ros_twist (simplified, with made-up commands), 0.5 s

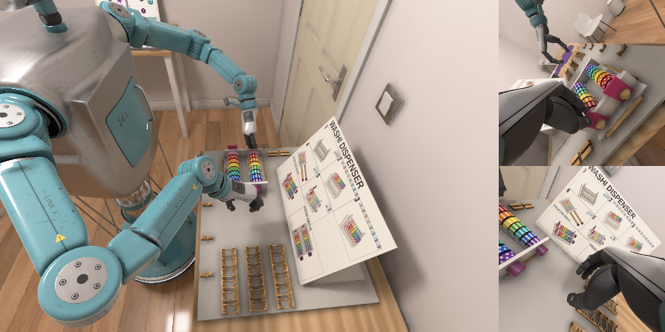R 463 -187 129, 0 0 -100, 99 12 0, 40, tips 15 19 124, 23 75 126, 7 74 125. L 491 115 82, 24 -8 -97, -5 99 -9, 0, tips 15 -39 124, 23 -53 125, 5 -51 125. Base. Camera 470 -543 760, 1 63 -78, 100 2 4

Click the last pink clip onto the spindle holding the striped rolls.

right_twist: {linear: {x: 0.000, y: 0.000, z: 0.000}, angular: {x: 0.00, y: 0.00, z: 0.00}}
right_gripper: {position: 0.041}
right_thumb: {thumb_x: 0.000, thumb_y: 0.000, thumb_z: 0.000}
right_index: {index_x: 0.000, index_y: 0.000, index_z: 0.000}
right_middle: {middle_x: 0.000, middle_y: 0.000, middle_z: 0.000}
left_twist: {linear: {x: -0.002, y: 0.001, z: 0.007}, angular: {x: 0.00, y: 0.00, z: 0.00}}
left_gripper: {position: 0.000}
left_thumb: {thumb_x: 0.000, thumb_y: 0.000, thumb_z: 0.000}
left_index: {index_x: 0.000, index_y: 0.000, index_z: 0.000}
left_middle: {middle_x: 0.000, middle_y: 0.000, middle_z: 0.000}
cmd_vel: {linear: {x: 0.000, y: 0.000}, angular: {z: 0.000}}
